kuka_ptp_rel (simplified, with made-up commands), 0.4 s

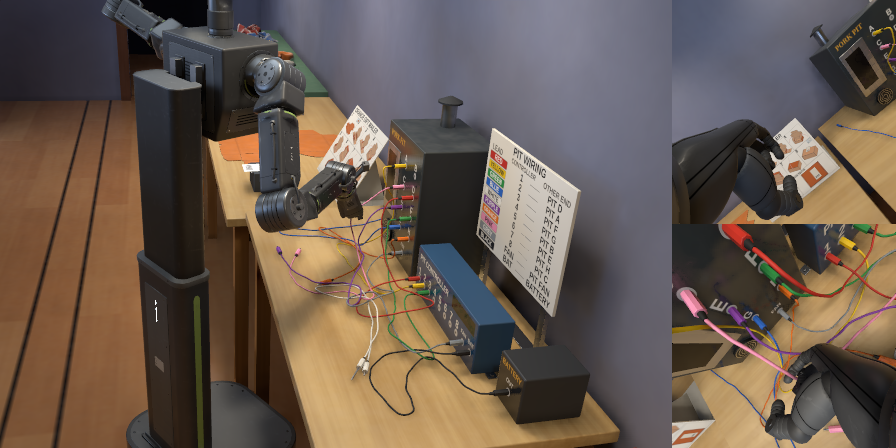R joints -31 30 -5 130 25 -55 136, 364 -190 181, 61 72 -34, 13 -51 -85, 13, tips 14 22 91, 14 58 92, 5 36 62, -9 34 56, -18 33 51. L joints 24 107 -53 135 21 -7 63, 401 298 353, 29 -17 -94, -82 47 -34, 13, tips 14 -22 90, 14 -58 92, 5 -37 62, -8 -34 55, -18 -33 50. Torso joints 931. Base. Camera -1005 -1518 994, 64 65 -42, 73 -68 5

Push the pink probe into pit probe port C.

R: PTP_REL {A1 -3.76, A2 -4.78, A3 -11.85, A4 -3.58, A5 -25.62, A6 4.99, A7 -9.87}
R: GRIP(12.9)
R: SET_ring({ring_x 1.2, ring_y -0.1, ring_z 0.1})
L: GRIP(13.4)
